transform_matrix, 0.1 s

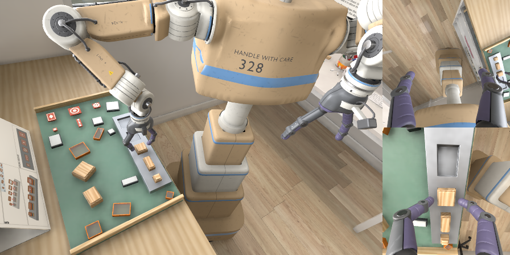R 135 -393 59, 0 0 -100, -43 90 0, 49, tips 0 -33 146, 0 32 146. L 345 36 386, 0 0 -100, 0 -100 0, 126, tips 0 75 146, 0 -74 147. Base. Camera 670 -359 767, -66 17 -74, 10 98 15
right matrix: -0.903 -0.431 0.002 0.135 -0.431 0.903 0.004 -0.393 -0.004 0.002 -1.000 0.059; gripper: 0.049; thumb: 0.000 -0.033 0.146; index: 0.000 0.032 0.146
left matrix: 1.000 0.000 -0.003 0.345 0.000 -1.000 0.002 0.036 -0.003 -0.002 -1.000 0.386; gripper: 0.126; thumb: 0.000 0.075 0.146; index: 0.000 -0.074 0.147
base: 0.000 0.000 0.000

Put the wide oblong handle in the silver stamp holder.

right matrix: -0.895 -0.446 0.001 0.150 -0.446 0.895 0.005 -0.404 -0.003 0.004 -1.000 0.073; gripper: 0.052; thumb: 0.000 -0.035 0.146; index: 0.000 0.034 0.146
